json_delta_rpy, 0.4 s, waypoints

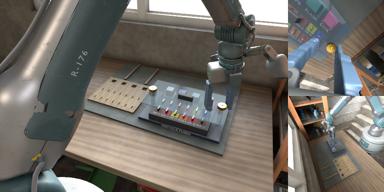R 573 -226 101, 5 -10 -99, 47 -87 11, 48. Base. Camera -29 -254 559, 71 37 -60, 44 -90 -4

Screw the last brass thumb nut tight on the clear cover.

{"arm": {"position": {"x": -1.2, "y": 0.9, "z": 61.0}, "grip": 0.67}, "base": {"forward": 0.0, "left": -0.2, "turn_left": 0.0}}
